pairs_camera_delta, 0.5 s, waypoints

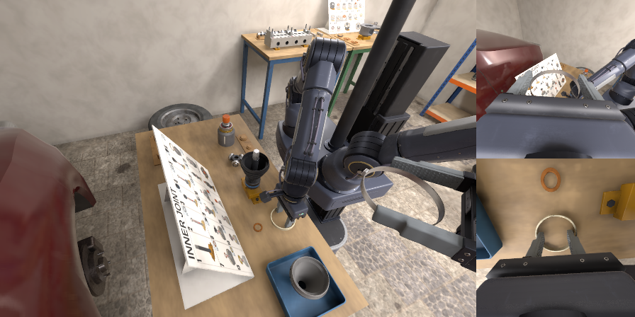R 151 191 717, -4 70 71, -36 -68 65, 46. L 200 38 278, -79 -32 52, 60 -55 58, 92. Base. Camera 656, 4 -70 -71

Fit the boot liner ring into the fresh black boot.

R: position x=+0 y=-2 z=-2 rotation rx=-0.2 ry=-0.1 rz=+0.1 grip=+18 | L: grip=-12 | base forward=+0 left=+0 turn_left=+0.0
